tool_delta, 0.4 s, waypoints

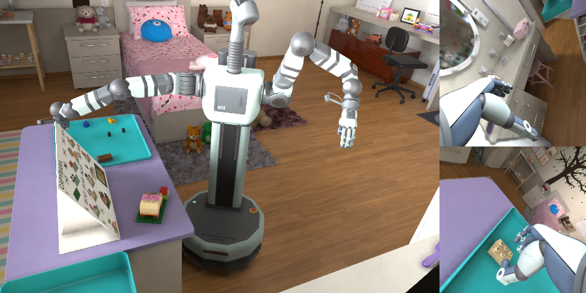R -695 864 1405, 0 100 0, -33 0 94, 25, tips 13 13 90, 14 65 92, 6 37 63, -8 34 55. L 516 647 1132, 0 100 0, 14 0 99, 81, tips 13 10 103, 18 -89 104, 3 -90 105, -11 -90 102. Base. Camera 1688, 3 53 85, 100 -6 0

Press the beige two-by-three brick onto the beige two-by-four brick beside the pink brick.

R502503513500500501501t500500500i500500500m500500500r500500500 L500500500500500500500 B500500500
